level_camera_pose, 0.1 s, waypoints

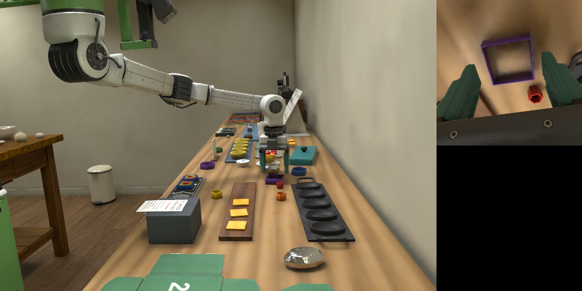R 180 337 1201, 0 100 0, 95 0 -32, 72. Base. Camera 386, -1 20 98, 100 6 0
R545584550500600500595500468072 B500500500

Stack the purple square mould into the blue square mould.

R545591550500600500595500468072
